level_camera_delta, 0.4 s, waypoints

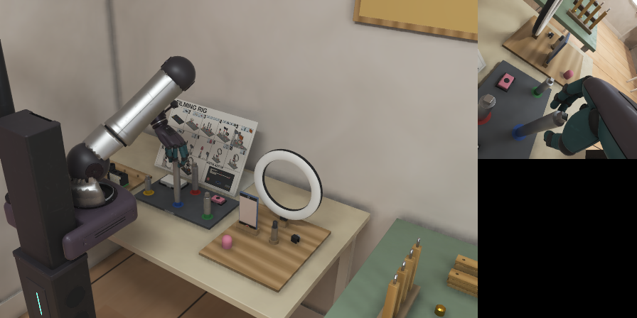R -204 845 1551, 0 100 -1, 79 0 -62, 34, tips 14 22 124, 24 70 125, 6 71 125, -10 41 65, -22 39 59. Base. Camera 1781, 1 47 88, 100 -2 0

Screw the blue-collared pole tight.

R499500498501412500499t501501500i501500500m500500500r500499501l500500500 B500500500
